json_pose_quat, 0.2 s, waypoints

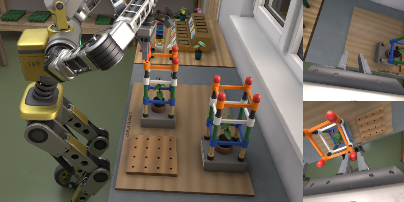R 363 -194 359, 0 -1 -100, -31 -95 1, 21. L 410 135 236, 52 -10 -85, -18 -98 0, 30. Base. Camera 221 -1229 854, 13 82 -56, 99 -14 3
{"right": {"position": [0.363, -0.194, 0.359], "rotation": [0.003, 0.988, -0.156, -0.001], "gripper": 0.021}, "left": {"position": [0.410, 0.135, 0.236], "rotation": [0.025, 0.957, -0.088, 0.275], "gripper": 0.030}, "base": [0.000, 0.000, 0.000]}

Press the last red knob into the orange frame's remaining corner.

{"right": {"position": [0.366, -0.181, 0.358], "rotation": [0.001, 0.988, -0.156, 0.000], "gripper": 0.000}, "left": {"rotation": [0.024, 0.958, -0.089, 0.273]}}
